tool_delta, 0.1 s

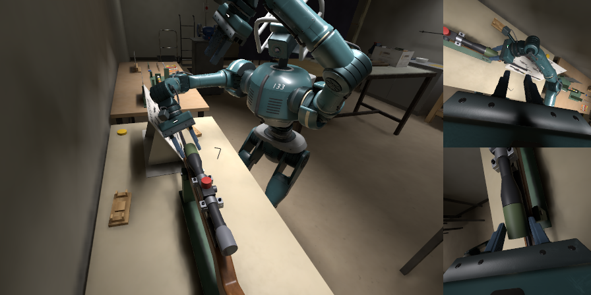R -78 414 599, 48 79 -39, -87 38 -30, 49. L -19 120 651, -51 86 9, -45 -35 82, 30. Base. Camera 629, 4 55 83, 100 -7 0

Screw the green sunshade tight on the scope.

R500499499458500475500 L500500500 B500500500
